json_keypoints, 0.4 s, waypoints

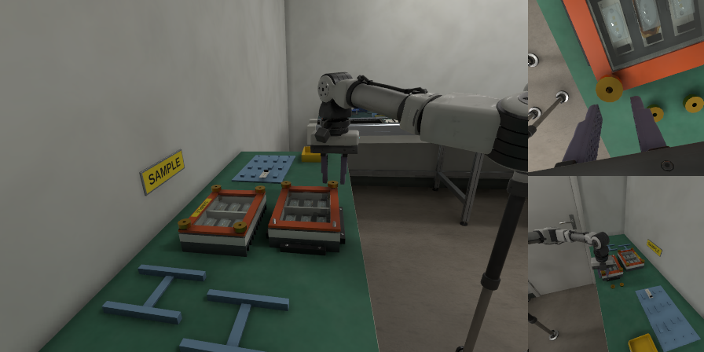R 689 -87 70, -1 1 -100, 94 -34 -1, 33. Base. Camera 868 574 346, 0 -93 -36, -100 2 -6
{"arm": {"points": [690.2, -88.1, 190.2, 664.4, -78.1, 70.4, 714.3, -96.2, 69.9]}, "base": [0.0, 0.0, 0.000]}

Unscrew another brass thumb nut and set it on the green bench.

{"arm": {"points": [699.0, -63.3, 190.1, 688.7, -58.9, 70.2, 707.5, -65.7, 70.0]}, "base": [-0.1, -0.1, 0.000]}
